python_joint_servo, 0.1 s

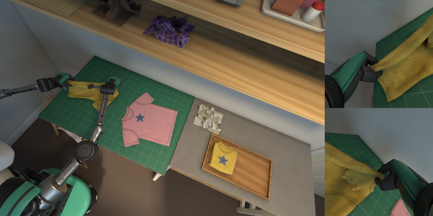R joints 120 22 -84 40 91 -53 -3, 835 -162 91, 19 9 -98, 91 35 21, 0, tips 18 46 121, 22 62 126, 4 60 124, -13 56 122, -27 58 109. L joints 116 30 -81 84 48 -79 68, 736 101 69, 22 0 -97, -95 -20 -22, 0, tips 18 -46 122, 22 -61 126, 4 -59 125, -13 -53 122, -28 -55 109. Torso joints 79. Base. Camera 325 -625 1007, 48 9 -87, 39 -91 12
right.servo_j([2.096, 0.380, -1.458, 0.694, 1.592, -0.924, -0.060])
right.gripper.move(0.000)
right.move_thumb(0.018, 0.046, 0.121)
right.move_index(0.022, 0.062, 0.126)
right.move_middle(0.004, 0.060, 0.124)
right.move_ring(-0.013, 0.056, 0.122)
right.move_little(-0.027, 0.058, 0.109)
left.servo_j([2.021, 0.520, -1.418, 1.473, 0.835, -1.372, 1.186])
left.gripper.move(0.000)
left.move_thumb(0.018, -0.046, 0.122)
left.move_index(0.022, -0.061, 0.126)
left.move_middle(0.004, -0.059, 0.125)
left.move_ring(-0.013, -0.053, 0.122)
left.move_little(-0.028, -0.055, 0.109)
torso.move(0.079)
base.move(0.000, 0.000, 0.000)

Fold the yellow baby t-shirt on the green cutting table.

right.servo_j([2.098, 0.476, -1.484, 0.856, 1.569, -0.883, 0.024])
right.move_thumb(0.018, 0.060, 0.115)
right.move_index(0.020, 0.048, 0.120)
right.move_middle(0.004, 0.055, 0.122)
left.servo_j([2.019, 0.539, -1.422, 1.531, 0.802, -1.382, 1.225])
left.move_thumb(0.018, -0.062, 0.114)
left.move_index(0.020, -0.045, 0.121)
left.move_middle(0.004, -0.054, 0.123)
left.move_ring(-0.013, -0.054, 0.122)
